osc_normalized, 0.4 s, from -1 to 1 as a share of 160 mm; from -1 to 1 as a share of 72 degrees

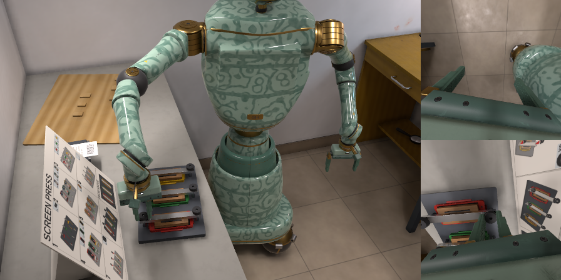R 635 -368 861, 0 0 -100, 25 -97 0, 24. L 83 407 528, 1 0 -100, 0 -100 0, 110. Base. Camera 1432 -195 1744, -79 2 -61, 2 100 0

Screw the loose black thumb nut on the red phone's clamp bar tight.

[0.000, 0.000, 0.000, -0.005, 0.008, -0.667, 0.63, 0.000, 0.000, 0.000, 0.000, 0.000, 0.000, -1.00, 0.000, 0.000, 0.000]
